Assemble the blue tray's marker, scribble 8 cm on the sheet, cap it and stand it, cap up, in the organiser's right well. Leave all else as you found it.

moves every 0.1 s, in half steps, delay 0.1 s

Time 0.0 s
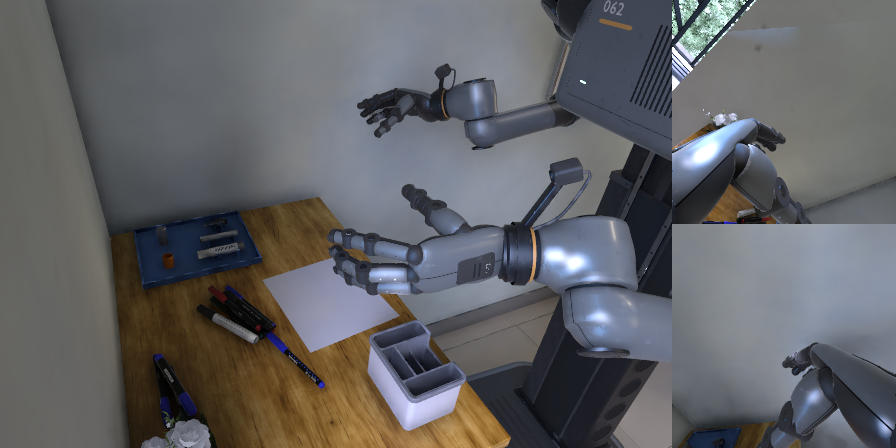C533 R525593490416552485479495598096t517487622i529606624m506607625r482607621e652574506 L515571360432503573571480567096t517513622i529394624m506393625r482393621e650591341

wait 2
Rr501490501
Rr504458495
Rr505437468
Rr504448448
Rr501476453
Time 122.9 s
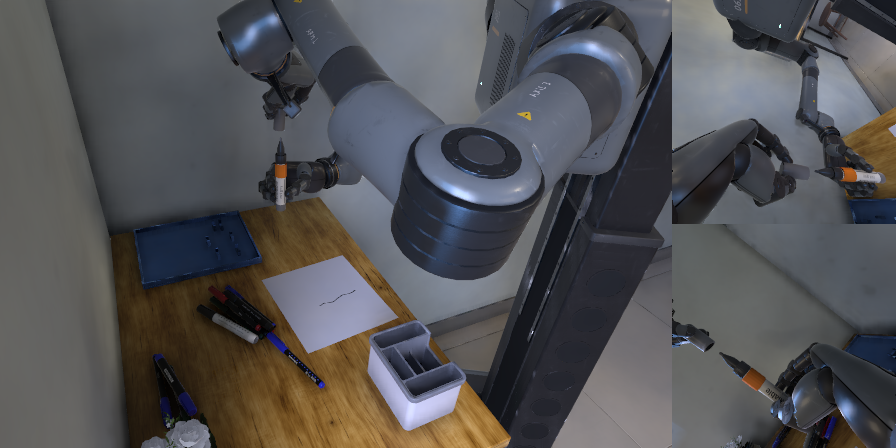C533 R480609437485495401401497515012t517531623i525559625m506559624r486543556e599604499 L480569436465581547435515426004t516467623i525439625m506455563r486457557e525542322

L500510503501500496500t504483494i498517493
L500516503501500493500t504482494i498518493
Rt503525490 L500518503501500493500e497504503
L500518503501500496500
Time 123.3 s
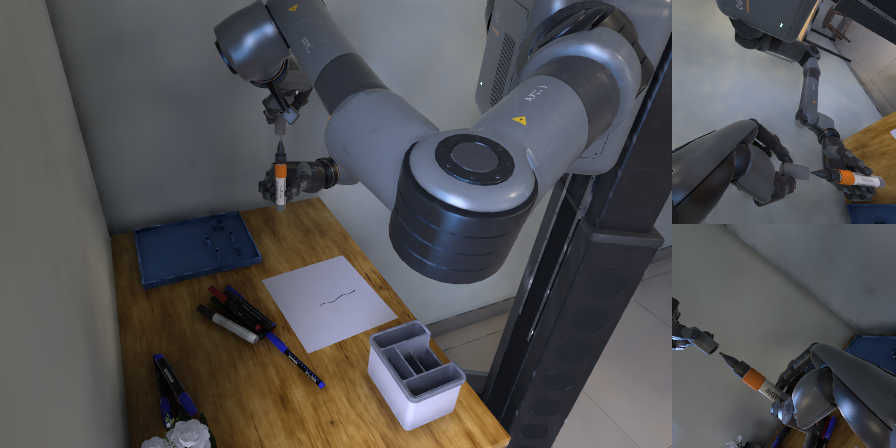C533 R480609437485495401401497515012t517531623i525559625m506559624r486543556e599604499 L481572437469582548436519426003t516467623i525439624m506455563r486457557e525544323

L499518501501500496500
L500522500
L500524500
L500522500
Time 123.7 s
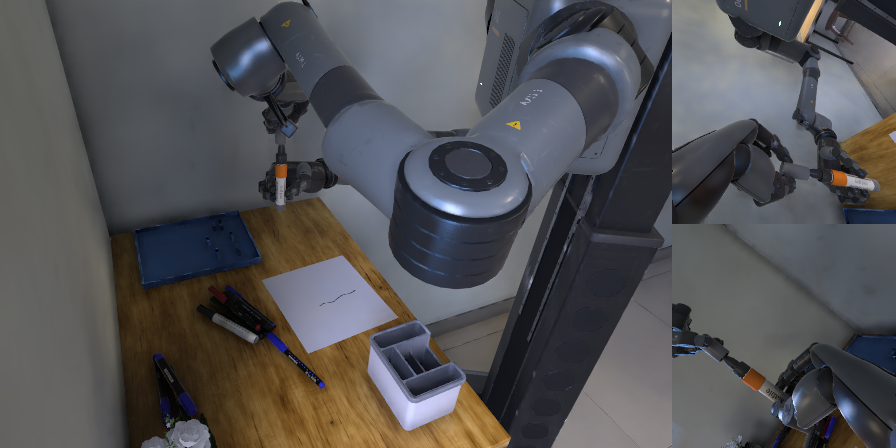C533 R480609437485495401401497515012t517531623i525559625m506559624r486543556e599604499 L480578437470582549436521426003t516467623i525439624m506455563r486457557e525546323

L501518499
hold
L500502500
hold
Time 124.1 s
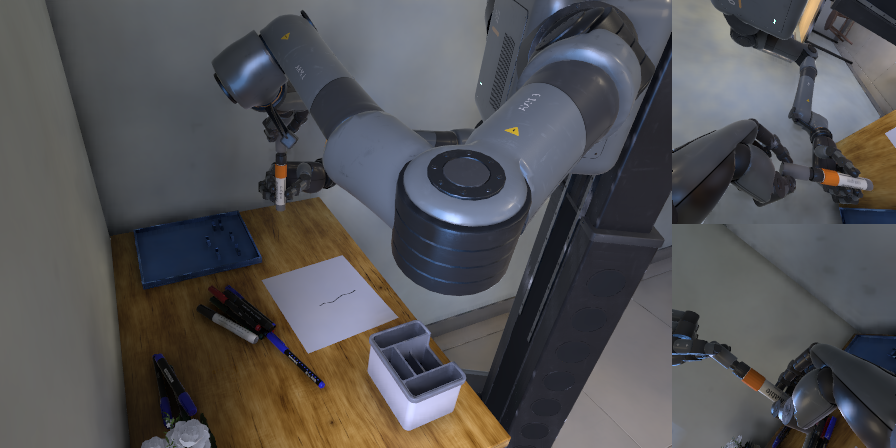C533 R480609437485495401401497515012t517531623i525559625m506559624r486543556e599604499 L480579437470582549436520426003t516467623i525439624m506455563r486457557e525547323

hold
L500504500
L500508500
L500510500
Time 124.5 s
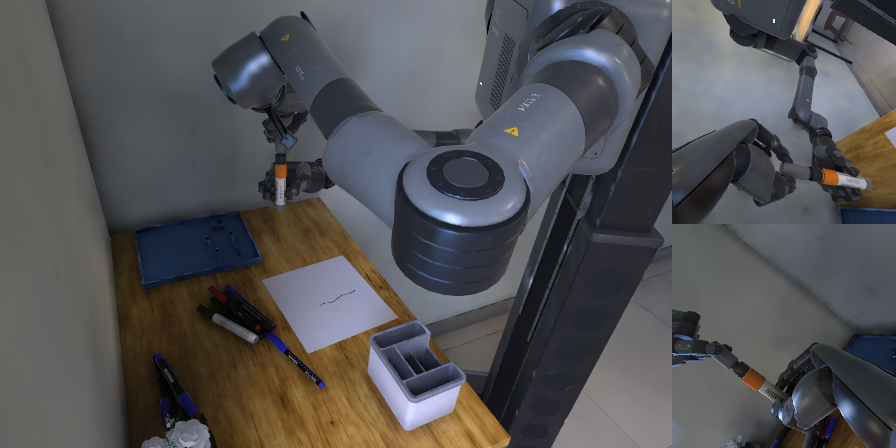C533 R480609437485495401401497515012t517531623i525559625m506559624r486543556e599604499 L480581437470582548436520426003t516467623i525439624m506455563r486457557e525547323

L501510499
L501510499
L500512500t506483494
L500512500
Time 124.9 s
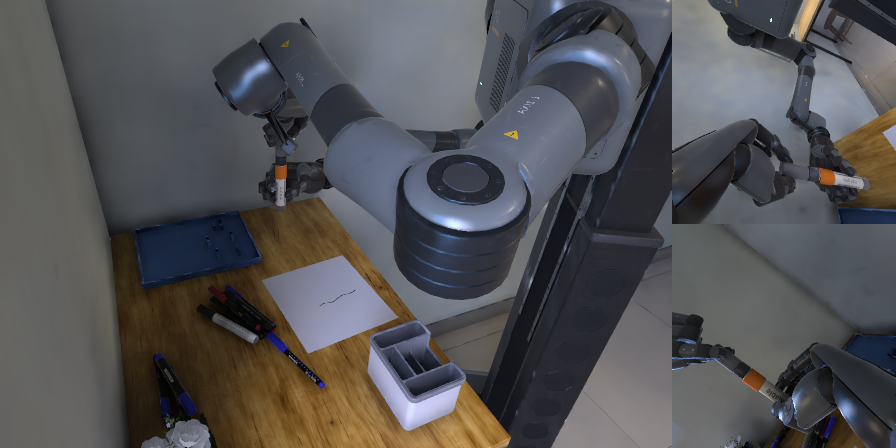C533 R480609437485495401401497515012t516531623i525559625m506559624r486543556e599604499 L481582437470582549436521426002t516466623i525439624m506455563r486457557e526548323

R500496500 L499512499
hold
L500508500
L500508500
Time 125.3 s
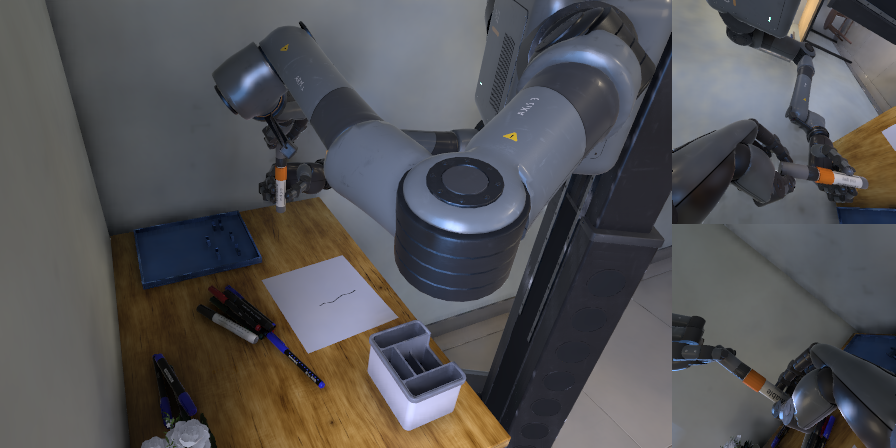C533 R480609437485495401401498515012t516531623i525559625m506559624r486543556e599604499 L480583437470582549436521426002t516466623i525439625m506455563r486457557e526548323

hold
Rt506525491
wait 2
L500502500
L500496500
L500490500
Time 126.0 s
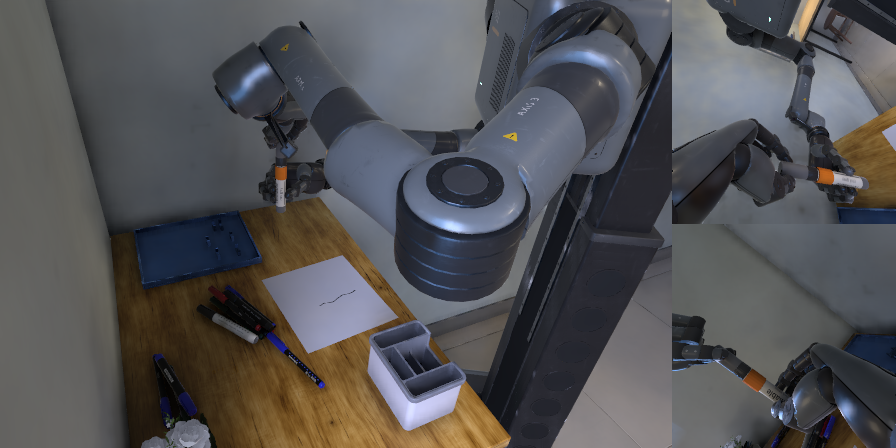C533 R480609437485495401401497515012t516531623i525559625m506559624r486543556e599604499 L480582437470582549436521426002t516465623i525439625m506455563r486457557e526548323

L500490500
L501494501
L501496501
hold
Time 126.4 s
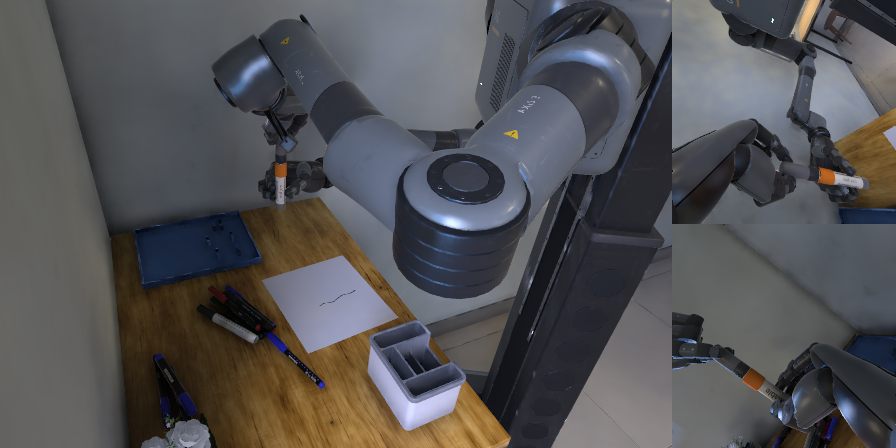C533 R480608437485495401401497515012t518531623i525559625m506559624r486543556e599604499 L480581437470582548436520426002t517466623i525439625m506455563r486457557e525547323

hold
Rt502513496i500492497m500495498
Rt499500500i500499500m500499500
R500502500t500499500i500501500m500501500
Rt500499500i500502500m500502500
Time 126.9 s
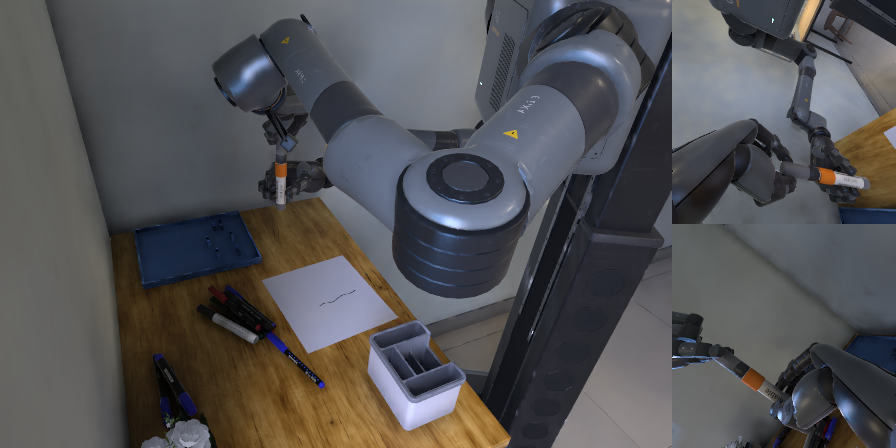C533 R480608437485495401401497515015t517529624i525560626m506560625r486543556e599604499 L480581437470582548436520426003t517466623i525439625m506455563r486457557e525547323

Rt500499500i500502500m500503500
Rt500498500i500503500m500503500
Rt500492500i501510500m500508500r500499504
Rt499488500i501514499m500513500r500497506
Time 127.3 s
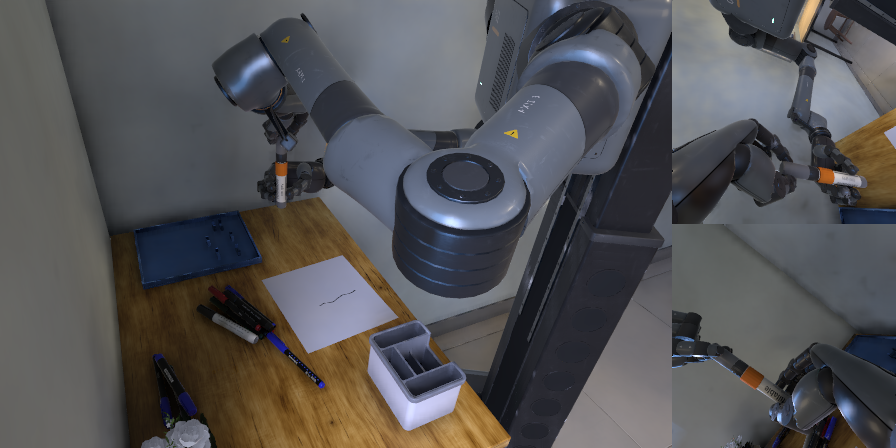C533 R480609437485495401401497515022t518526624i525564625m506564625r486543557e599604499 L480580437470582549436520426003t518466623i525439625m506455563r486457557e525547323

Rr500497507
Rt499495500m500507500r500499506
Rt500499500r500500504
Rr500500503
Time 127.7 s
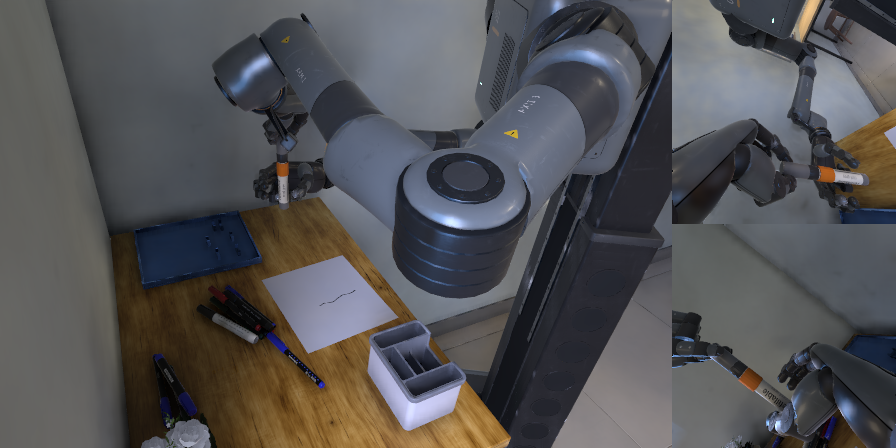C533 R480609437485495401401497515042t517517624i526576624m506576625r487540565e599604499 L480580437470582548436520426003t518466623i525439625m506455563r486457557e525547323

R501498501
hold
R500498500
hold
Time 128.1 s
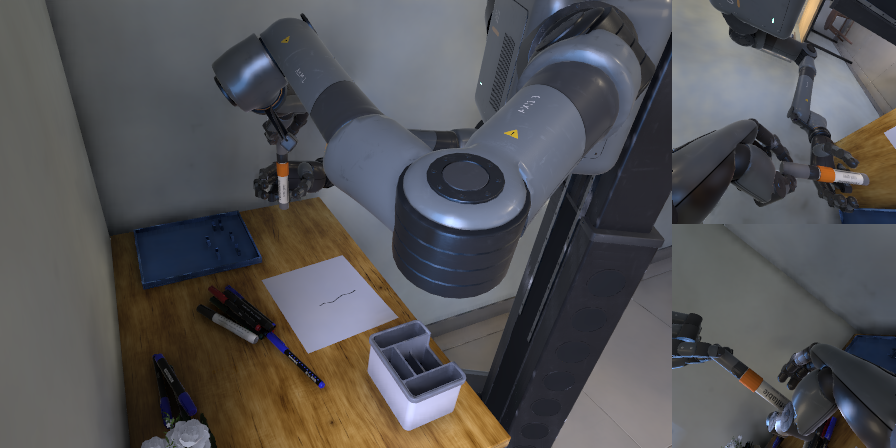C533 R480608437485495401401497515042t517517624i526576624m506576625r487540567e599604499 L480580437470582548436520426003t518466623i525439625m506455563r486457557e525547323

R500498503
R503500511
R505502527 L500500500
R508504544
R512512545510500498500 L503500497500502500500
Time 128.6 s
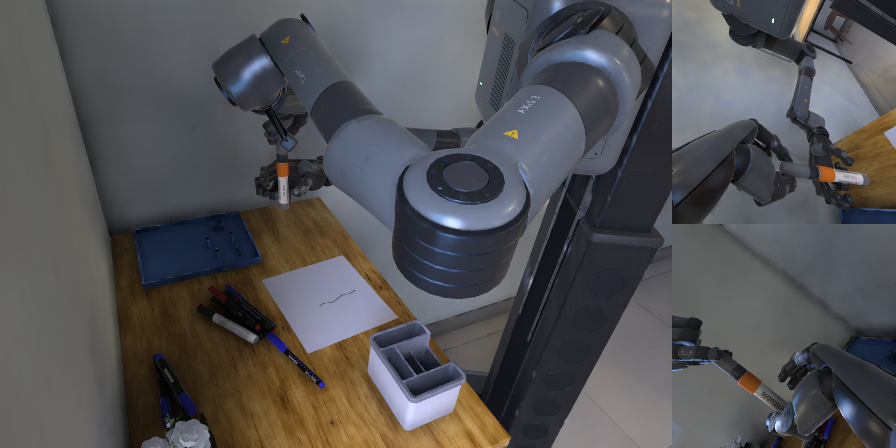C533 R481609441485495401401497515042t517517624i526576624m506576625r487540567e600603501 L480580437470582548436520426003t518466623i525439625m506455563r486457557e525547323

R519522532521500495500 L507498493500508500500t504484495i499519492
R527534512535500492500 L515496479500518500500e504494496
R532544492547500489500 L526492461500534500500
R534544483548500491500 L537492447500544500500
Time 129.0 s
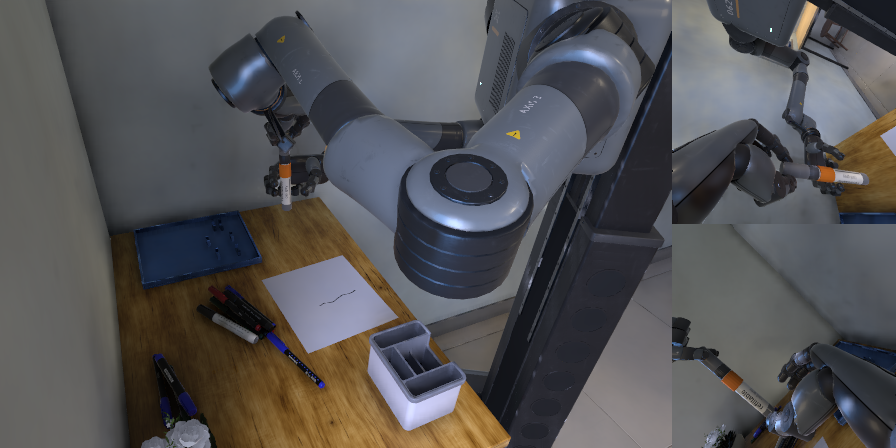C533 R485616447485516402401499515042t517517624i526576624m506576625r487540567e605601508 L483580434475582551429520433003t517467623i525440624m506455563r486457557e526547322

R525534483540502494500 L546498439500548500500
R517524488530502495500 L553506431500546500500
R508512494516500498500 L560514424500544500500
R503506500506500500500 L563520421499540499500e536484474
